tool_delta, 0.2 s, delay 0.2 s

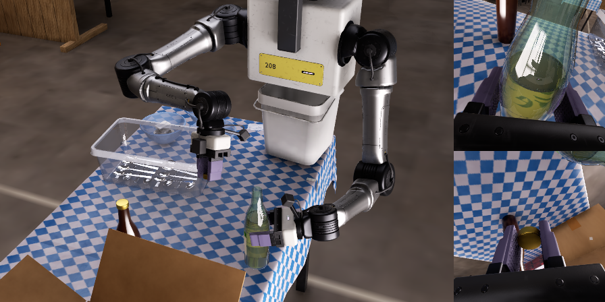R -66 809 1161, -7 93 -36, 69 -22 -69, 27. L 48 945 1103, -99 15 8, 8 0 100, 65. Base. Camera 1058, -1 54 84, 100 3 0

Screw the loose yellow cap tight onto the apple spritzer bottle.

R512545483507513467473 L500500500500500500490 B500500500
